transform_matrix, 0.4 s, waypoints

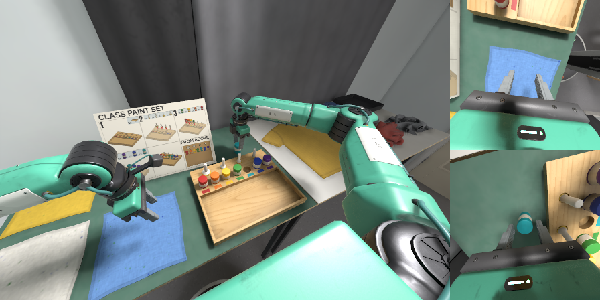R 644 -322 61, 1 0 -100, -100 0 -1, 48. L 407 74 124, 1 -22 -98, -100 -1 -1, 46. Base. Camera 133 -33 532, 69 -29 -66, -39 -92 0
right matrix: 0.001 -1.000 0.007 0.644 -1.000 -0.001 0.003 -0.322 -0.003 -0.007 -1.000 0.061; gripper: 0.048
left matrix: 0.007 -1.000 0.012 0.407 -0.975 -0.009 -0.221 0.074 0.221 -0.011 -0.975 0.124; gripper: 0.046
base: 0.000 0.000 0.000

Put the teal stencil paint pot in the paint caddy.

right matrix: 0.002 -1.000 0.006 0.644 -1.000 -0.002 0.004 -0.322 -0.004 -0.006 -1.000 0.042
left matrix: 0.007 -1.000 0.012 0.407 -0.975 -0.009 -0.221 0.073 0.221 -0.011 -0.975 0.124
